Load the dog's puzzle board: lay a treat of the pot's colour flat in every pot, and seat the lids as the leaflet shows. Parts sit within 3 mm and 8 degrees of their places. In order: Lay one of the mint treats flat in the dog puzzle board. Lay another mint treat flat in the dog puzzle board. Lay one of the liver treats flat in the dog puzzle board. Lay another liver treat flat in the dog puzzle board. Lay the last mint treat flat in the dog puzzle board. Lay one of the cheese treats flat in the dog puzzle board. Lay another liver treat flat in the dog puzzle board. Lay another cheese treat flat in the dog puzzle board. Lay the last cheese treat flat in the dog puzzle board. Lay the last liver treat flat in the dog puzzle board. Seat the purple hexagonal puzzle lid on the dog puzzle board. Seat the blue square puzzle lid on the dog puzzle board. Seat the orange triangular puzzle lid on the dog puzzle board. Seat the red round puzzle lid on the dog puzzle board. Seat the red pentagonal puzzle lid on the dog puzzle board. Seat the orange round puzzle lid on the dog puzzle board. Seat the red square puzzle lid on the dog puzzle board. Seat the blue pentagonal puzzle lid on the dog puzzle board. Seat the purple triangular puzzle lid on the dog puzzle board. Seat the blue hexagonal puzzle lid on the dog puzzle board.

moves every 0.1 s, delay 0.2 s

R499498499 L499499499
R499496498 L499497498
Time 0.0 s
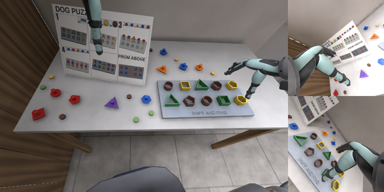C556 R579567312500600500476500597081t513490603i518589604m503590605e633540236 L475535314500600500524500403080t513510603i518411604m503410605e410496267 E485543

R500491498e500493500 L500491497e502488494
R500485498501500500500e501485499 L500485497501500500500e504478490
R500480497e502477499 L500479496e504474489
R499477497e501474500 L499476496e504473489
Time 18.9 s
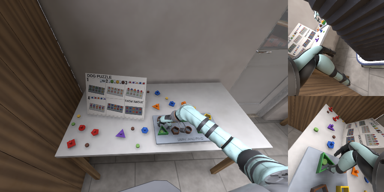C544 R530658347500600500407500537022t513515604i513563606m505536562e592607280 L414664224500600500439500421080t513510603i518411604m503410605e439595155 E485543

R509509491500508500500t500497500
R515517485500514500500
R512519488500510500500
R504516495
R500510500
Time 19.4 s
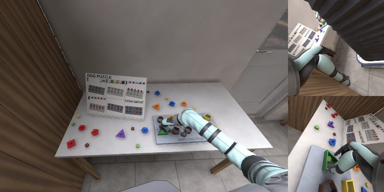C544 R534663342500600500412500548026t513513604i513566606m505537562e594610272 L414664224500600500439500421080t513510603i518411604m503410605e439595155 E485543

R500505501500500500500
R501501501
R503501501i499501500
R504501502
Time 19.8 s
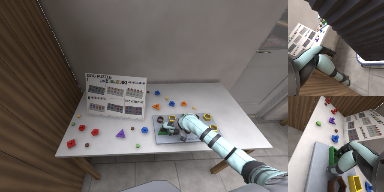C544 R535667342500600500413500549026t513513604i513566605m505537562e593610272 L414665224500600500439500421080t513510603i518411604m503410605e439595155 E485543

R504501502
hold
R501497501
R501483500i500499500
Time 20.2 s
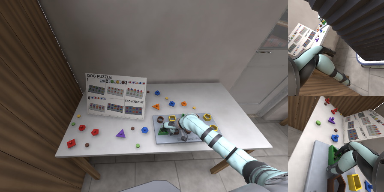C544 R536667343499600500413499549027t513512604i512567605m505537562e594610272 L414665224500600500439500421080t513510603i518411604m503410605e439595155 E485543

R500470500
R500477500e506495501
hold
hold
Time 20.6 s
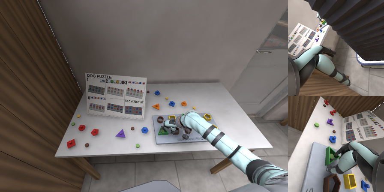C544 R536659343500600500413500549027t513512604i512566605m505537562e597608273 L414664224500600500439500421080t513510603i518411604m503410605e439595155 E485543

hold
R497508501500508500500t500501500i501498500
R494516501500514500500t500507499i501493499m500500499
R495517501500510500500t500502500i500498500m500500501
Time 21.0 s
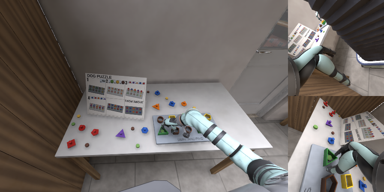C544 R536659343500600500414500551027t513512604i512566605m505537562e595609272 L414665224500600500439500421080t513510603i518411604m503410605e439595155 E485543

R498515500t500506500i500495500m500499500
R500510500t500499500i500501500m500500501
R500505500t500499500i500501500
R500501499
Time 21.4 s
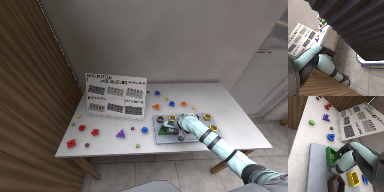C544 R535666343500600500421500561019t513517604i513561605m505536562e592612270 L414665224500600500439500421080t513510603i518411604m503410605e439595155 E485543

R501500497
R501500498500501500500i500502500
R501497500
R500483500
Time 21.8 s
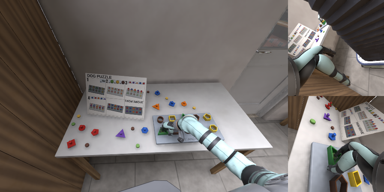C544 R535667342500600500421500561022t513515604i513563605m505537563e592612269 L414665224500600500439500421080t513510603i518411604m503410605e439595155 E485543

R500470500
R500477500
R500491500
hold
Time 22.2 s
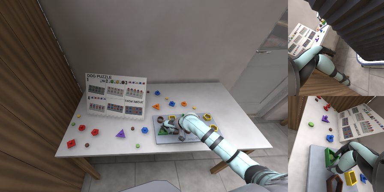C544 R535659342500600500421500561022t513515604i513564605m505537563e595610270 L414665224500600500439500421080t513510603i518411604m503410605e439595155 E485543

hold
R493490500500497500500t500494500i500505500
R485483499500494500500
R473490497500493500500e487504511
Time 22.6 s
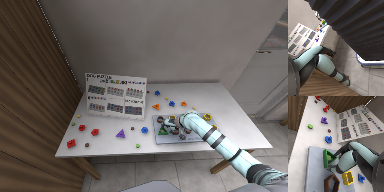C544 R534658342500600500421500561023t513515604i513564605m505537563e595610271 L414665224500600500439500421080t513510603i518411604m503410605e439595155 E485543

R461501495500493500500e477510511
R456507492500492500500e474511509
R457508488500492500500
R459507483500493500500
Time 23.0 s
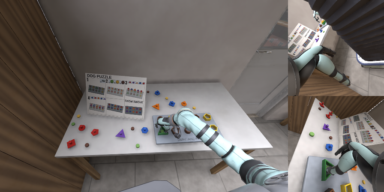C544 R521656340500600500415500552030t513510604i513568605m505537563e587612275 L414664224500600500439500421080t513510603i518411604m503410605e439595155 E485543

R460507480500493500500
R463507476500494500500
R466507474500494500500
R471509479500494501500
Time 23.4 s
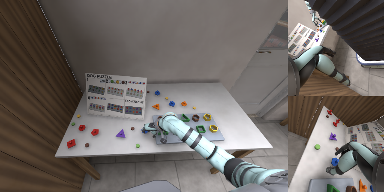C544 R503660333500600500409500542031t513510604i513568605m505537563e577617276 L414665224500600500439500421080t513510603i518411604m503410605e439595155 E485543

R478512488500495501500
R487510496500497500500
R494507502e492502499
hold
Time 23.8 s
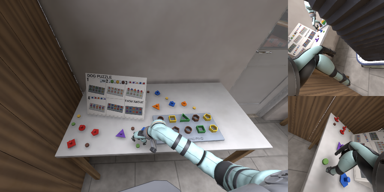C544 R491664325500600500406500535031t513510604i513568605m505537563e571619275 L414665224500600500439500421080t513510603i518411604m503410605e439595155 E485543

R501500501
hold
hold
R500499500
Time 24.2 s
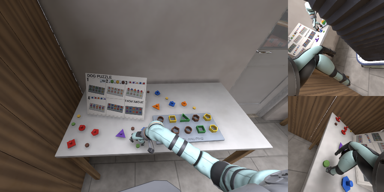C544 R491666326500600500406500535031t513510604i513568605m505537563e570619275 L414665224500600500439500421080t513510603i518411604m503410605e439595155 E485543

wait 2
R501513500t500504500i500497500
R502525500t500509500i500491500
R501521500t500513500i500488500
R501512500t500511500i500488500
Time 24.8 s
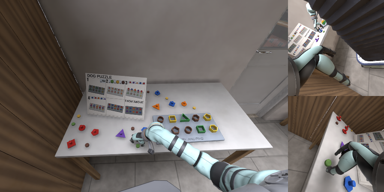C544 R491672326500600500406500535026t513513604i513565605m505537563e569619274 L414665224500600500439500421080t513510603i518411604m503410605e439595155 E485543

R501505500t500510500i500489500
R500501500t500509500i500490500
R501501500499500500500t500501500i500499500
Rt501507498i502492497m500500498
